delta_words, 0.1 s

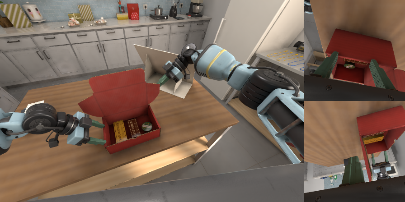R 34 359 464, -71 66 -26, 34 -1 -94, 0. L -216 444 234, 52 83 20, -35 0 94, 70. Base. Head -7 46. Camera 535, 0 72 70, 100 0 0

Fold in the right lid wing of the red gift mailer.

R down 1 away 1 tipaway 0 L down 11 near 2 tipnear 1 tipleft 1 open 1 B500500500
